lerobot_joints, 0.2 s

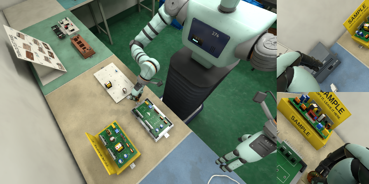R joints 47 27 -45 113 57 -121 103, 480 -61 107, 4 0 -100, 100 0 4, 7, tips 13 30 104, 17 50 105, 3 50 105. L joints 82 105 -57 121 113 -81 66, 442 347 346, 0 0 -100, -100 0 0, 81, tips 13 10 103, 18 -89 104, 3 -90 105. Torso joints 273. Base. Camera 645 225 767, -26 -41 -87, -78 62 -7
{"right_j1.pos": 47.0, "right_j2.pos": 26.9, "right_j3.pos": -45.1, "right_j4.pos": 113.2, "right_j5.pos": 57.1, "right_j6.pos": -120.7, "right_j7.pos": 103.0, "right_grip.pos": 9, "right_thumb_x.pos": 12.9, "right_thumb_y.pos": 29.6, "right_thumb_z.pos": 104.1, "right_index_x.pos": 17.3, "right_index_y.pos": 49.6, "right_index_z.pos": 105.0, "right_middle_x.pos": 3.3, "right_middle_y.pos": 49.8, "right_middle_z.pos": 104.9, "left_j1.pos": 81.9, "left_j2.pos": 104.6, "left_j3.pos": -56.6, "left_j4.pos": 121.2, "left_j5.pos": 112.7, "left_j6.pos": -81.3, "left_j7.pos": 66.3, "left_grip.pos": 100, "left_thumb_x.pos": 12.7, "left_thumb_y.pos": 10.3, "left_thumb_z.pos": 103.3, "left_index_x.pos": 17.8, "left_index_y.pos": -89.0, "left_index_z.pos": 104.3, "left_middle_x.pos": 3.5, "left_middle_y.pos": -89.5, "left_middle_z.pos": 105.3, "t1.pos": 273.1, "forward.pos": 0.0, "left.pos": 0.0, "turn_left.pos": 0.0}

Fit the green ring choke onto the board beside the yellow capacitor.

{"right_j1.pos": 48.8, "right_j2.pos": 21.8, "right_j3.pos": -48.8, "right_j4.pos": 108.9, "right_j5.pos": 53.9, "right_j6.pos": -120.2, "right_j7.pos": 105.2, "right_grip.pos": 0, "right_thumb_x.pos": 13.8, "right_thumb_y.pos": 40.4, "right_thumb_z.pos": 100.2, "right_index_x.pos": 17.0, "right_index_y.pos": 42.3, "right_index_z.pos": 102.4, "right_middle_x.pos": 3.5, "right_middle_y.pos": 46.2, "right_middle_z.pos": 103.3, "left_j1.pos": 81.9, "left_j2.pos": 104.5, "left_j3.pos": -56.6, "left_j4.pos": 121.3, "left_j5.pos": 112.7, "left_j6.pos": -81.3, "left_j7.pos": 66.3, "left_grip.pos": 100, "left_thumb_x.pos": 12.7, "left_thumb_y.pos": 10.3, "left_thumb_z.pos": 103.3, "left_index_x.pos": 17.8, "left_index_y.pos": -89.0, "left_index_z.pos": 104.3, "left_middle_x.pos": 3.5, "left_middle_y.pos": -89.5, "left_middle_z.pos": 105.2, "t1.pos": 273.0, "forward.pos": 0.0, "left.pos": 0.1, "turn_left.pos": 0.0}
